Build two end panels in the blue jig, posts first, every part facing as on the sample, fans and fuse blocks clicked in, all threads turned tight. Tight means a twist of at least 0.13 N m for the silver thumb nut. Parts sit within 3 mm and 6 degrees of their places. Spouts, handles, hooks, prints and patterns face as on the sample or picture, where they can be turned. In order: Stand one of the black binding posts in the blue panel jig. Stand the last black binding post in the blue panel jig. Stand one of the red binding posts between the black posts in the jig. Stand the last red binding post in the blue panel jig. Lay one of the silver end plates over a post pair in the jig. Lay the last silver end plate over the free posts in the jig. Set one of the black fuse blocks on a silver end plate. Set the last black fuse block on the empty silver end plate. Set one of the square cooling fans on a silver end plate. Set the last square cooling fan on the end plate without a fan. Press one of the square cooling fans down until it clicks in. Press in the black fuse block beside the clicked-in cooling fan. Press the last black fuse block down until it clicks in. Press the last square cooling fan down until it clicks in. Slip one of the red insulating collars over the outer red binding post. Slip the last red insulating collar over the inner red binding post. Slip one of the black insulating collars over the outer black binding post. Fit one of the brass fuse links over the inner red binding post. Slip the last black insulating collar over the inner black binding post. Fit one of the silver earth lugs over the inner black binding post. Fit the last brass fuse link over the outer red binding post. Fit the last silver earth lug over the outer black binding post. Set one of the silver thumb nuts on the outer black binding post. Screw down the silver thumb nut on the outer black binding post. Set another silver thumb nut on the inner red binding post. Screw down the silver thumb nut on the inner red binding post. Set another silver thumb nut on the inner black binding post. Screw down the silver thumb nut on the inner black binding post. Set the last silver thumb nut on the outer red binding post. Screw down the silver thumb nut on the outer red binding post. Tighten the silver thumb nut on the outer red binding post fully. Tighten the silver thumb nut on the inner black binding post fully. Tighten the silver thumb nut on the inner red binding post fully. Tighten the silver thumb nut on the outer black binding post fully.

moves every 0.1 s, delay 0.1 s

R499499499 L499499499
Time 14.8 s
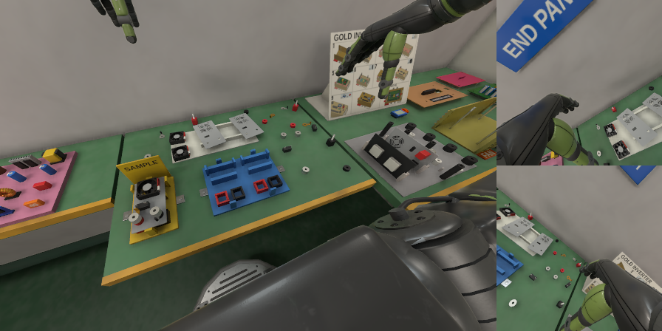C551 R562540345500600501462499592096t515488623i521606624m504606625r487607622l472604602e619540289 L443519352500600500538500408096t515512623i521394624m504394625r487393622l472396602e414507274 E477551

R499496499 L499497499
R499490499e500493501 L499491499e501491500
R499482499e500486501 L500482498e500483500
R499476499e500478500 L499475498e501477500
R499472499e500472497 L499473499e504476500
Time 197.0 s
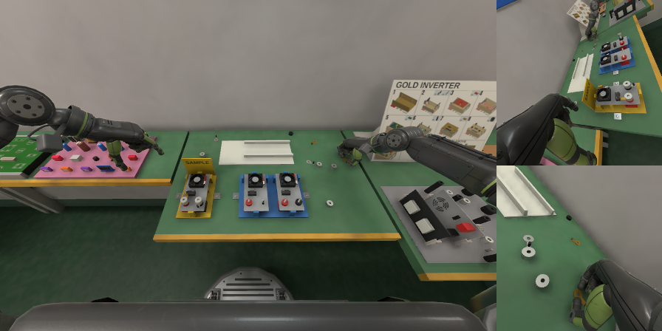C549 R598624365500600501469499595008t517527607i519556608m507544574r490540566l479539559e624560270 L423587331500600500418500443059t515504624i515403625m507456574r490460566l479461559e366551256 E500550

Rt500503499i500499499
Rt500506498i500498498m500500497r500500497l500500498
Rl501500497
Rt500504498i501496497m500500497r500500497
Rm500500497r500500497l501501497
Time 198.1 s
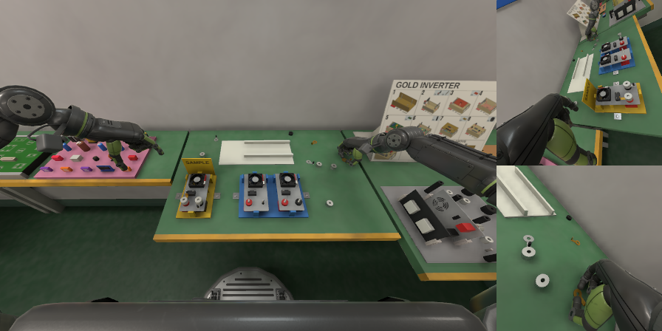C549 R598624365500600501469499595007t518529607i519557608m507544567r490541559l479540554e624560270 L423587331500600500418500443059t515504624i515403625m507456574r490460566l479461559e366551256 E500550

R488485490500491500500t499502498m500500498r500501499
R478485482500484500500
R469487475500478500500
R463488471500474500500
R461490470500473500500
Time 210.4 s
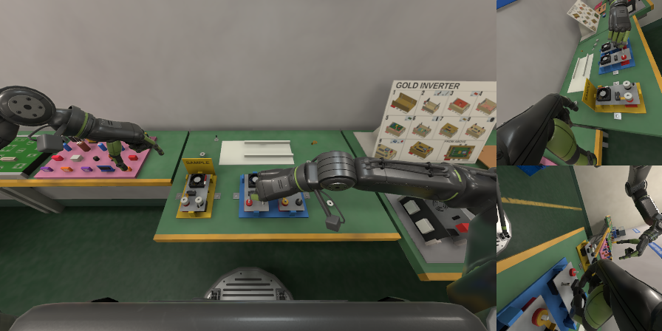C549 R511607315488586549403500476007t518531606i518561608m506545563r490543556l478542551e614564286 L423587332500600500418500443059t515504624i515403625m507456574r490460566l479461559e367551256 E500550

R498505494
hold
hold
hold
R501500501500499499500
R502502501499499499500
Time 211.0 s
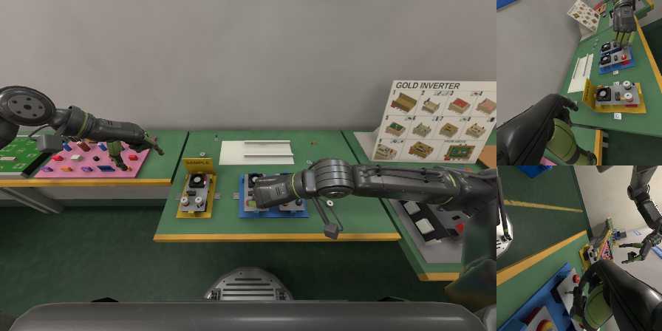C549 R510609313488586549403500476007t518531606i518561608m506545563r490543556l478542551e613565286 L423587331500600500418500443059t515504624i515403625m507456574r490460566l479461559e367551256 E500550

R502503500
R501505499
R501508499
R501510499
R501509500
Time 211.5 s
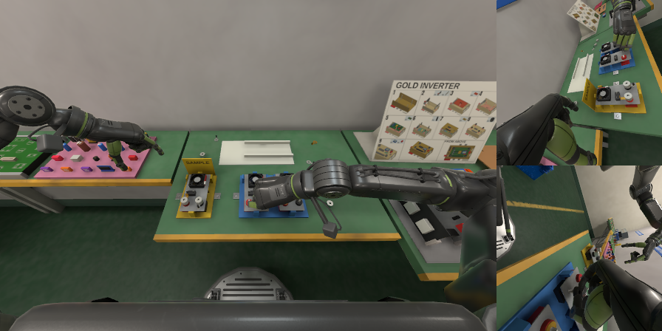C549 R511612314488587548403501475007t518531606i518561608m506545563r490543556l478542551e613566286 L423587331500600500418500443059t515504624i515403625m507456574r490460566l479461559e367551256 E500550

R500507500
R500504499
hold
hold
Rt499503499i501495498
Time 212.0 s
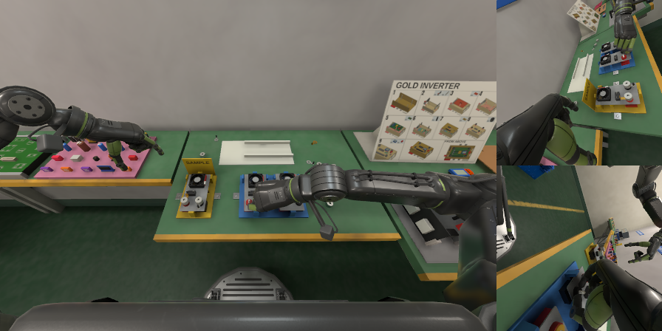C549 R510615314488587548403501475007t518531606i518561608m506545563r490543556l478542551e613568286 L423587331500600500418500443059t515504624i515403625m507456574r490460566l479461559e367551256 E500550

Rt500501499i500498499
Rt500499500i500501500
Rt500496500i499503500
Rt500494500i500505500
Rt499493501i499507499m500499505r500500503l500498504
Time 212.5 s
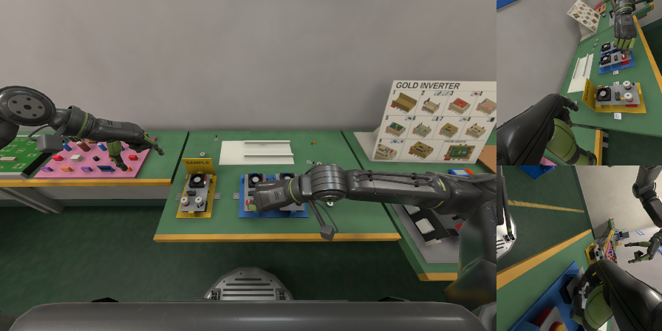C549 R510615314488587548403501475009t518530606i518563608m506545563r490543556l478542551e613568286 L423587331500600500418500443059t515504624i515403625m507456574r490460566l479461559e367551256 E500550

Rt499497500m500498507r500499504l500499503
Rt500499500m500498507r500498507l501498506
Rm500499507r500499504
R501498499m500500505r500500504l500500503
R501497500i500499500r500500502l500500502
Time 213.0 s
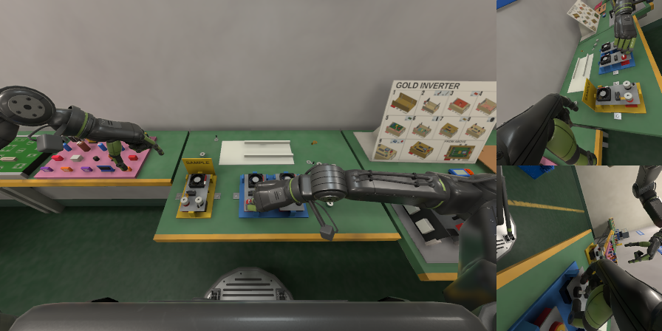C549 R510615314488587548403501475017t517525607i517570607m506543571r490541562l478539556e613568286 L423587331500600500418500443059t515504624i515403625m507456574r490460566l479461559e367551256 E500550

R503489502r500500502
R507482506499499498500r500500502
R519481518495496496500r500500502l501500501
R531485531492494494500
R538490539490492494500r500499501l501500501
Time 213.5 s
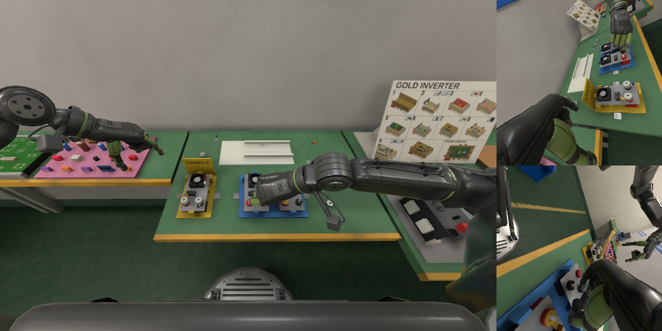C549 R516609319490590543404503471017t517525607i517569607m506543574r490541565l478539559e615560286 L423587332500600500418500443059t515504624i515403625m507456574r490460566l479461559e367551256 E500550

R539494540489491494500
R540497540489491494500
R539497540489490494500
R539498540489490495500e483496519
R539500540490491495500e478495523
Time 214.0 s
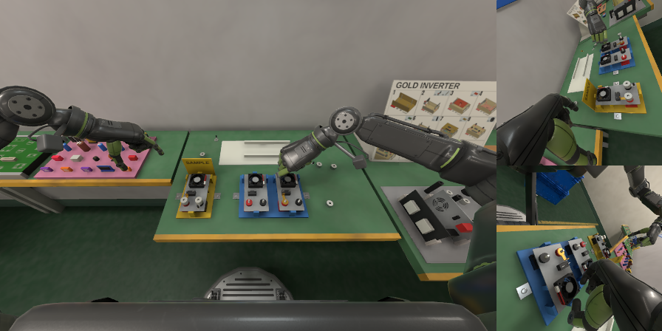C549 R536607338494597525410506456016t517525606i517569607m506543574r490540566l479539559e612558289 L423587331500600500418500443059t515504624i515403625m507456574r490460566l479461559e366551256 E500550

R538503538490491495500
R535506535490491496500
R530512530492493496500
R525519525494494496500
R520522519495495497500
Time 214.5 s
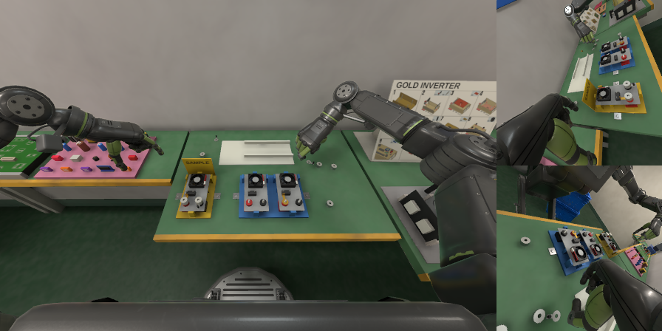C550 R555609356497600506419501442016t517525606i517569607m506543574r490540566l479539559e598558302 L423587331500600500418500443059t515504624i515403625m507456574r490460566l479461559e366551255 E500550

R512520510
R505516503
hold
R501502499500500499500
hold
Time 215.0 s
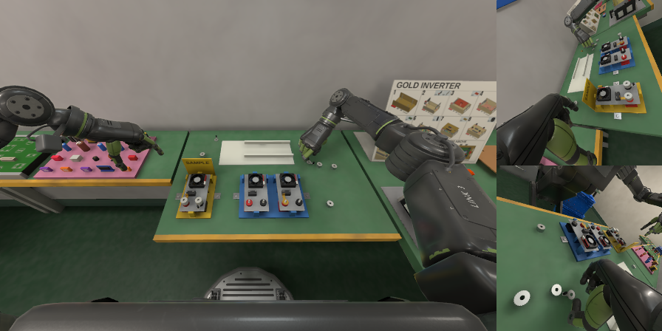C550 R560618361499600501421500438016t517525606i517569607m506543574r490540566l479539559e587561307 L423587331500600500418500443059t515504624i515403625m507456574r490460566l479461559e366551255 E500550

hold
R500508499500499499500
R500516499500498499500
R500517499
R500512499
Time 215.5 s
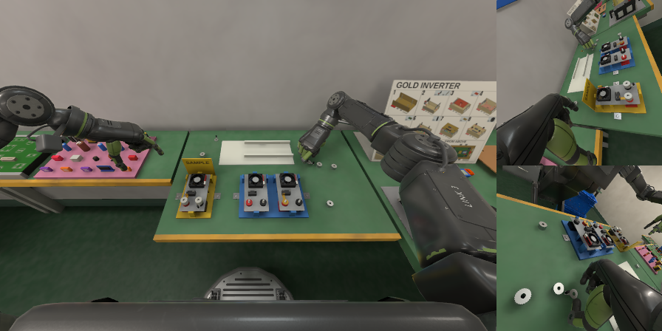C550 R560622361500600500422500437016t517525606i517569607m506543574r490540566l479539559e585563308 L423587331500600500418500443059t515504624i515403625m507456574r490460566l479461559e366551255 E500550

R501506498
hold
hold
R501500499t500505500i500496501
hold
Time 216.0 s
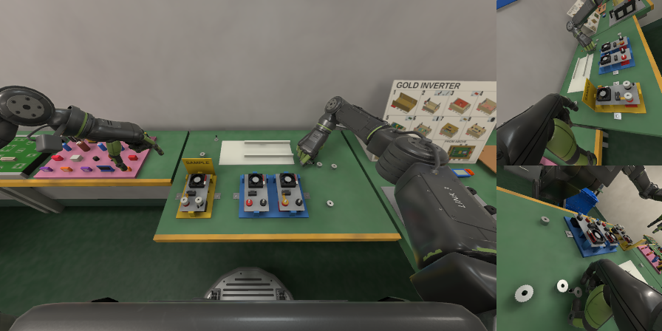C550 R560625361500600500423501437016t517525606i517568607m506543574r490540566l479539559e584565308 L423587331500600500418500443059t515504624i515403625m507456574r490460566l479461559e367551255 E500550

Ri500496501
Ri500495500
Rt500502500i501495500
Rt500497500i501495500
Ri501495501
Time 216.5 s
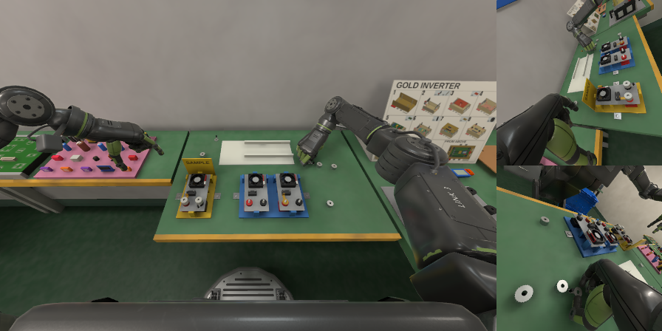C549 R560625361500600500423500437008t517530606i518562607m506543574r490540566l479539559e584565308 L423587331500600500418500443059t515504624i515403625m507456574r490460566l479461559e367551255 E500550

hold
Ri500495500
Ri500495500
Ri500495500
Ri501495500
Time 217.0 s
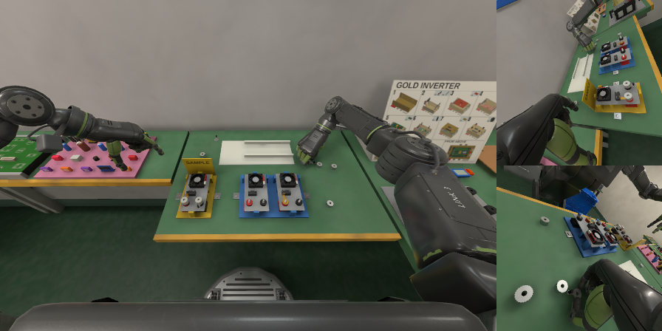C549 R560625361500600500423500437008t517527606i519556608m506543574r490540566l479539559e584565308 L423587331500600500418500443059t515504624i515403625m507456574r490460566l479461559e367551255 E500550

Ri501495500
Rt500503499i500499499r500500499
Rt500505498i500498498m500500497r500500497l500500497
hold
Rm500500497r500500497
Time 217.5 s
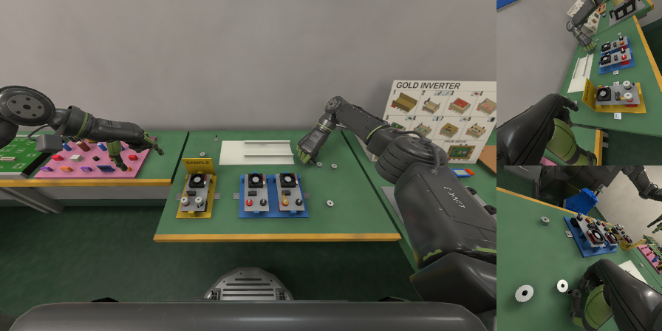C549 R560625361500600500423501437007t518528607i519556608m506544572r490540565l479539558e584564308 L423587331500600500418500443059t515504624i515403625m507456574r490460566l479461559e367551255 E500550

Rm500500497r500500497l501501498
Rm500500497l501501498
Rm500500497r500500497l501501498
Rm500500497r500500497l500500498
R500499499
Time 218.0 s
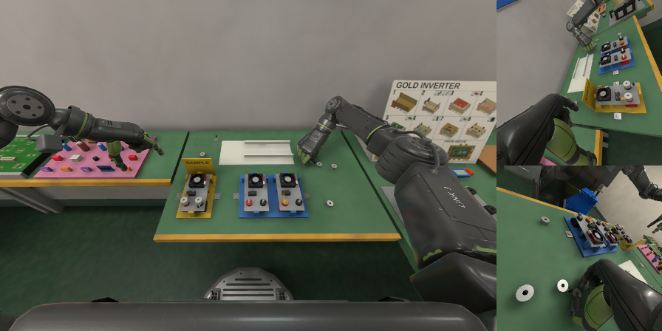C549 R560625361500600500423501437007t518528607i518556608m506544567r490540560l479540554e584564308 L423587331500600500418500443059t515504624i515403625m507456574r490460566l479461559e366551255 E500550

R500495499m500500497r500501498l500501498
R499488496501501501500
R498480492501504501500e522489492
R494477484500508500500i501495497m500501500r500501499
R490479475500513500500
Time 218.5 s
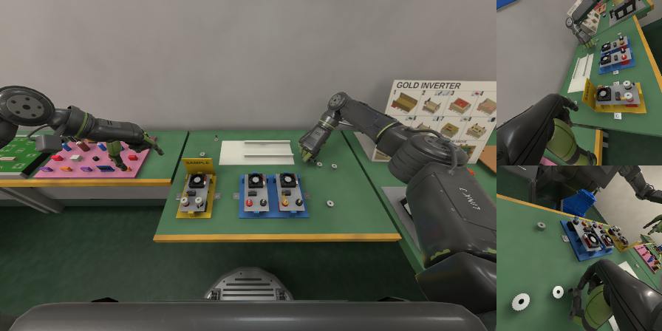C550 R559619359500600501420501440006t518529607i518557609m506544564r490541558l479541552e589562306 L423587331500600500418500443059t515504624i515403625m507456574r490460566l479461559e366551255 E500550

R487482468500516500500
R484485461500520501500
R481486456500522501500e540492465
R480488454499523501500
R479490453499524501500
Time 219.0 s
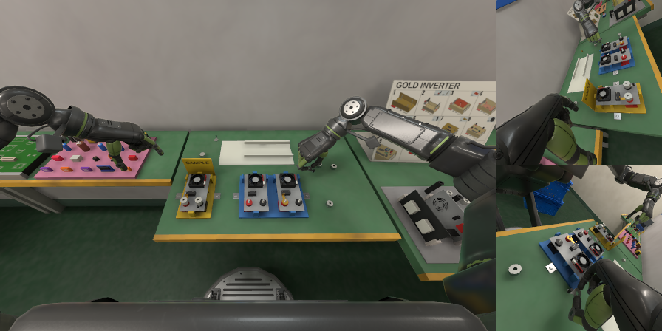C549 R550611341501600501405501470007t518529607i518557608m506545565r490542558l479541552e610558291 L423587331500600500418500443059t515504624i515403625m507456574r490460566l479461559e366551255 E500550

R480493454500524501500
R480493454500524501500
R482496459499521501500
R485499465499517501500
R490503477500512501500
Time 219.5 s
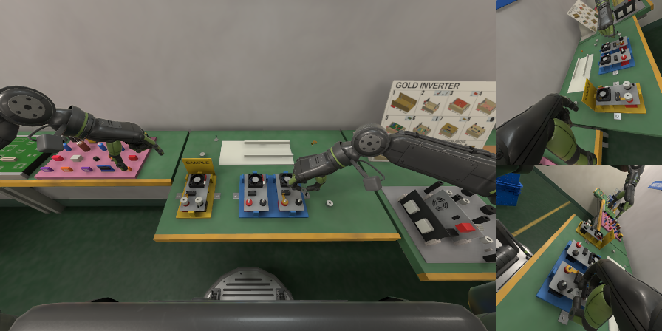C549 R540608318500600501401500511007t518529607i518557608m506545565r490542558l479541552e623555274 L423587332500600500418500443059t515504624i515403625m507456574r490460566l479461559e366551256 E500550

R494506487500507501500
R498505495t498502499r500501500
hold
hold
hold
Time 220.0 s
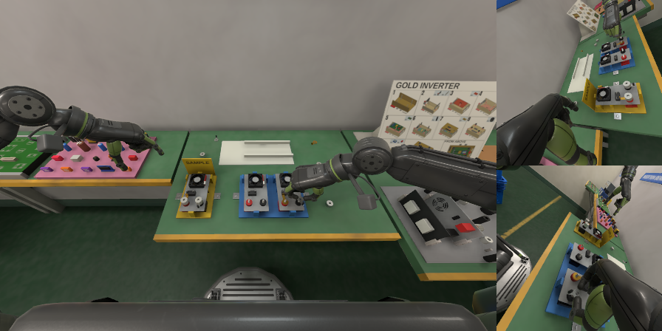C549 R538610313499600501402499520007t517529607i518557608m506545565r490542558l479541552e625556270 L423587331500600500418500443059t515504624i515403625m507456574r490460566l479461559e366551256 E500550

R500500499499502500500t500500499i501496498
R501501499499505500500m500500501r500500501l500499501
R501504499499504500500m500500502r500499502l500499502
R501506499
R500507499m500499502
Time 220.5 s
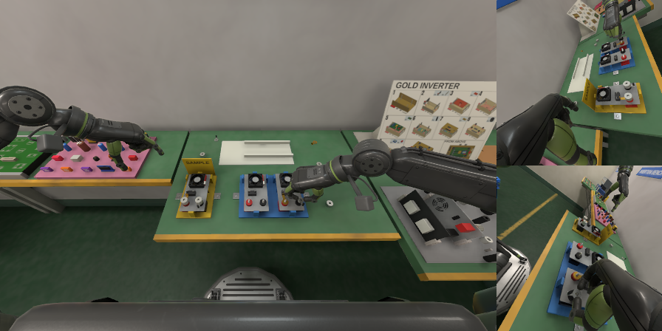C549 R538612313499600499403499525007t517528607i519556608m506544566r490542559l478541554e625556270 L423587332500600500418500443059t515504624i515403625m507456574r490460566l479461559e366551256 E500550

R500507499t500502499i500497499e500499501
R501505499
R501501500t501502499r500500501
Rt501502499i500499500
Rt501502499i500498500r499500500
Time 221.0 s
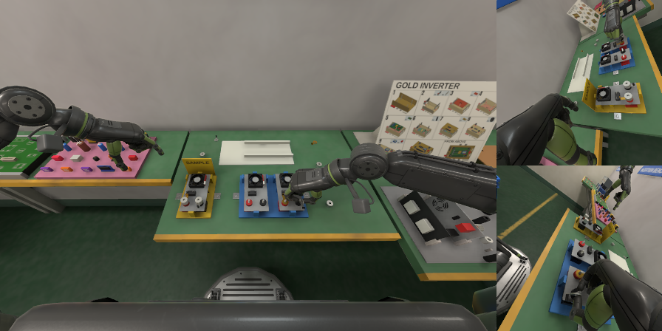C549 R538614313499600499403500525003t517530606i519553607m507543567r490541560l478540554e625556270 L423587331500600500418500443059t515504624i515403625m507456574r490460566l479461559e366551256 E500550

Rt500502500m500501499
Rt500503499i500497499m500501498r500501498l500500499
Rr500501498
R500499500500502500500t500503499i501497499r500501498l501501498
R500499500500510500500i501496499m500500499
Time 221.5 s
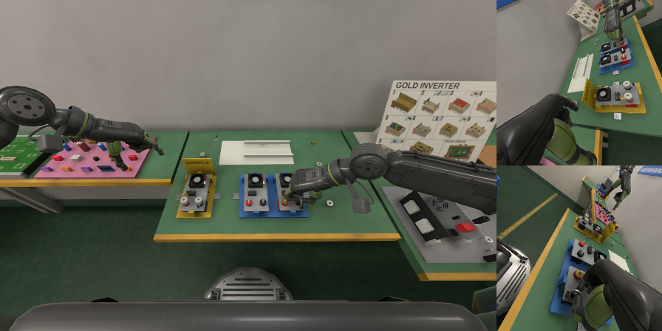C549 R538614313499600499403500525000t518533605i519552607m507544566r490542559l478541553e625556270 L423587332500600500418500443059t515504624i515403625m507456574r490460566l479461559e366551256 E500550

R501499500500512500500
hold
hold
hold
R501499498
R501499497t500501499
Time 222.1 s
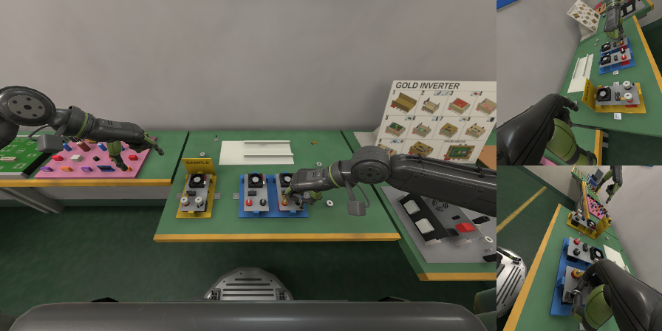C549 R538614314499600499407500536000t518533606i520552608m507544565r490542558l479541552e625556269 L423587332500600500418500443059t515504624i515403625m507456574r490460566l479461559e366551256 E500550

R501499497i500497498m500500501l500499501
R501500496r500500501
R501500496
R501499496t500500499m500500501r500499501l500500501
R502499496
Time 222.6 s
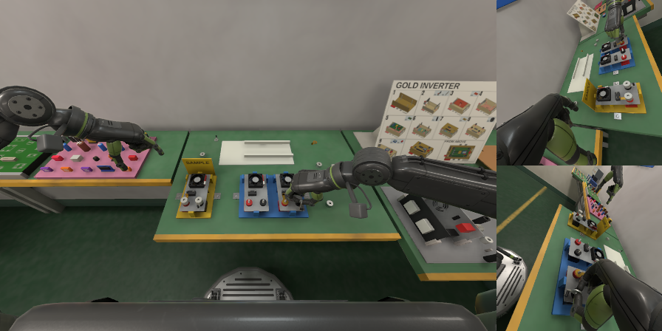C549 R538614312499600499407499536000t518534606i519552608m507544566r490542559l478540553e626556268 L423587331500600500418500443059t515504624i515403625m507456574r490460566l479461559e366551256 E500550

R502499496t500499500m500500502r500500501
Rr500500501l501500501
hold
Rt500502500
R500499500i500499500
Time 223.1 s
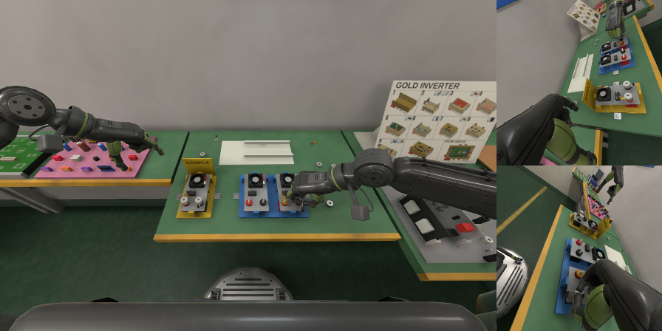C549 R539614311499600499407500536000t518532606i520549606m507544568r490542560l479541554e626556267 L423587332500600500418500443059t515504624i515403625m507456574r490460566l479461559e366551256 E500550

hold
Rt500502500i500498500
R500499500
hold
R500499500t500502499i501497498
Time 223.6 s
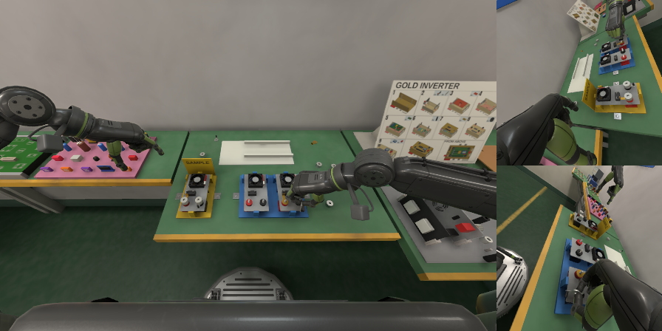C549 R538614311499600499407500536000t518535606i520549607m507544568r490542560l479541554e626556268 L423587332500600500418500443059t515504624i515403625m507456574r490460566l479461559e366551256 E500550

hold
hold
R500495500
R501491500
R505489503499500499500
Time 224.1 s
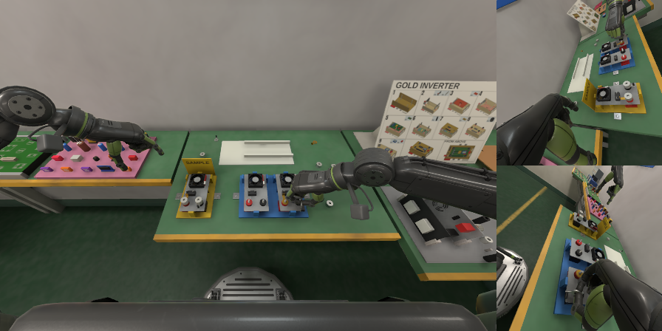C549 R538613312499600499407500536000t518535606i520549607m507544568r490542560l479541554e626556268 L423587331500600500418500443059t515504624i515403625m507456574r490460566l479461559e366551256 E500550

R511490509497499498500
R521497518493497497500
R529505527490496495500
R534511531489495494500
R535514532488495494500
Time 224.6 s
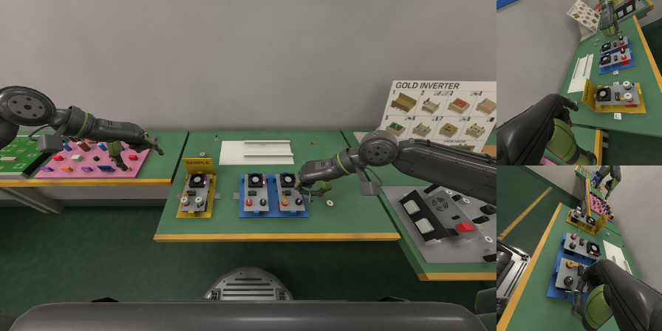C549 R547611319504599490406507532000t518535606i520549607m507544568r490542560l479541554e625555270 L423587332500600500418500443059t515504624i515403625m507456574r490460566l479461559e366551256 E500550

R535516531489495495500
R533517529490496495500
R527518523492497495500
R519518516494498496500e487504518
R510515508497499498500e492503510
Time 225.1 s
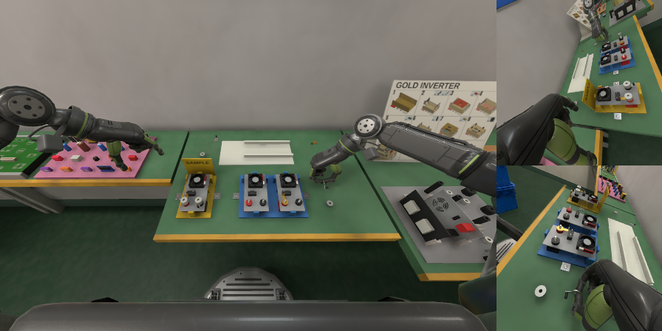C549 R564620333514595471405521522000t518535606i520549607m507544568r490542560l479541554e618558281 L423587331500600500418500443059t515504624i515403625m507456574r490460566l479461559e366551255 E500550

R503509502e497501504
R501504499e499502501
R500501499e500501500
hold
hold
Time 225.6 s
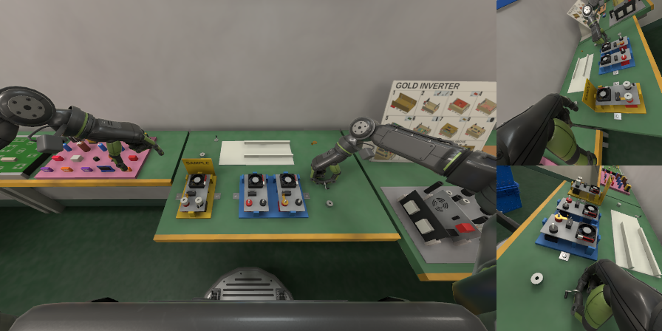C549 R567625335516594468405523520000t518535606i520549607m507544568r490542560l479541554e616559284 L423587331500600500418500443059t515504624i515403625m507456574r490460566l479461559e366551255 E500550

R499499500t500501500i500498499
R497500500i500499500
R495500500t500499500i500501500
R493499500t500497500i500503501
R492498501t500495500i500506501
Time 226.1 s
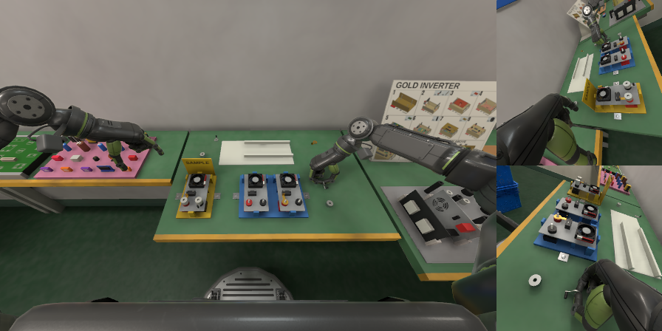C549 R566625336516594469405523520000t518535606i520549607m507544568r490542560l479541554e616559285 L423587331500600500418500443059t515504624i515403625m507456574r490460566l479461559e366551256 E500550

R493497501t499484500i499523500m500499503r500500502l500500502
R496493499503500501500t499489500i498525499m500499505l500498503
R499489497506500503500t500496500i497523498r500500503
R502489496510501505500i497506500m500500503l500499503
R503491496513501506500t500503500i498496501m500500502r500500502
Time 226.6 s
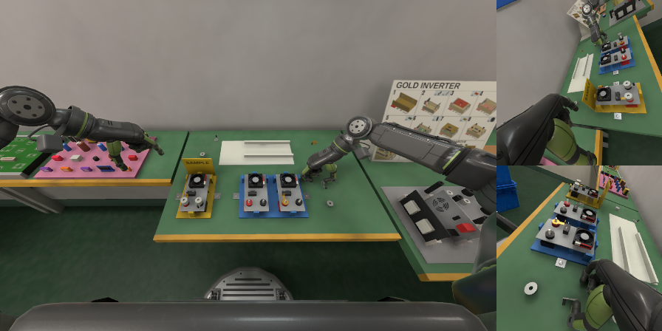C550 R563621336513596474404519522022t517523606i518576606m507543572r490541563l479539557e618558281 L423587331500600500418500443059t515504624i515403625m507456574r490460566l479461559e366551255 E500550

R503493496514501507500i500493501r500500502
R503493496513502507500
R503495495512502506500i500498500r500499501
R502495496510501505500r500499501
R501497497506500503500
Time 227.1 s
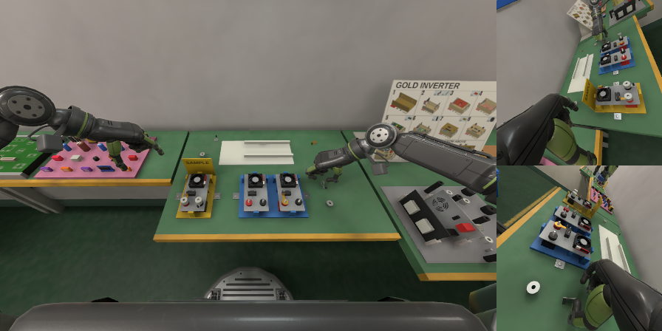C549 R564619335503600496404504527017t517525606i517570607m507543574r490541565l478539559e624558271 L423587331500600500418500443059t515504624i515403625m507456574r490460566l479461559e366551256 E500550

hold
hold
R501503502499506501500
R502507504499511501500
R502509504500512500500
